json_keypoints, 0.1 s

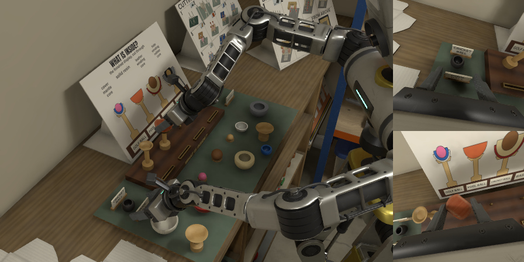R 595 -204 133, 55 -34 -76, -53 -85 0, 56. L 663 37 43, 65 -40 -64, -52 -85 0, 73. Base. Camera 576 841 992, -6 -76 -65, -100 7 0
{"right": {"points": [528.8, -163.3, 224.6, 614.7, -171.9, 133.0, 574.6, -236.3, 132.9]}, "left": {"points": [584.5, 85.0, 119.8, 638.7, -2.6, 42.8, 687.2, 76.2, 42.8]}, "base": [0.0, 0.0, 0.000]}

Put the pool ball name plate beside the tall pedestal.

{"right": {"points": [528.8, -163.4, 222.8, 612.9, -175.0, 131.3, 576.5, -233.5, 131.2]}, "left": {"points": [584.6, 85.3, 115.1, 638.8, -2.4, 38.2, 687.3, 76.5, 38.2]}}
